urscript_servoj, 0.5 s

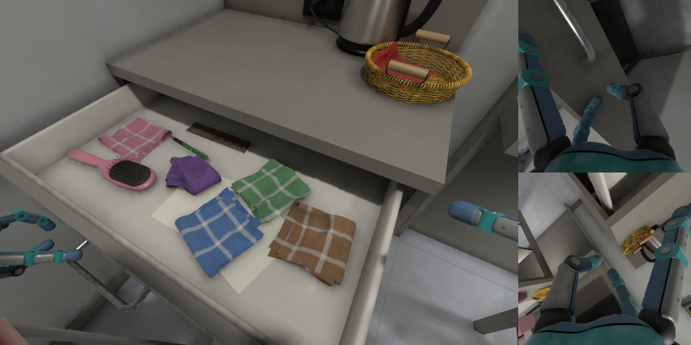R joints 40 44 -83 142 -10 -93 84, 345 -130 238, 77 18 -61, 59 15 79, 16, tips 0 -15 123, 96 0 109, 0 15 123, -96 0 108. L joints -59 35 -7 114 -33 -2 75, 122 419 55, 74 0 -67, -65 -26 -71, 14, tips 0 14 123, 96 0 109, 0 -13 123, -96 0 109. Torso joints 448. Base. Head 31 49. Camera 143 41 408, 56 34 -75, 52 -85 0
servoj([0.7002, 0.7644, -1.4412, 2.4853, -0.1764, -1.6270, 1.4719]) # right
rq_move(222) # right
set_thumb([0.000, -0.015, 0.123]) # right
set_index([0.096, 0.000, 0.109]) # right
set_middle([0.000, 0.015, 0.123]) # right
set_ring([-0.096, 0.000, 0.108]) # right
servoj([-1.0312, 0.6032, -0.1221, 1.9868, -0.5692, -0.0430, 1.3012]) # left
rq_move(227) # left
set_thumb([0.000, 0.014, 0.123]) # left
set_index([0.096, 0.000, 0.109]) # left
set_middle([0.000, -0.013, 0.123]) # left
set_ring([-0.096, 0.000, 0.109]) # left
set_torso([0.448])
set_base([0.000, 0.000, 0.0000])
set_head([0.5480, 0.8490])

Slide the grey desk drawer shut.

set_index([0.097, 0.000, 0.109]) # right
set_ring([-0.097, 0.000, 0.109]) # right
servoj([-1.0127, 0.6010, -0.1225, 1.9782, -0.5652, -0.0406, 1.3011]) # left
set_thumb([0.000, 0.014, 0.124]) # left
set_index([0.096, 0.000, 0.108]) # left
set_middle([0.000, -0.013, 0.124]) # left
set_ring([-0.096, 0.000, 0.108]) # left
set_base([0.000, 0.000, 0.0001])
set_head([0.5460, 0.8463])
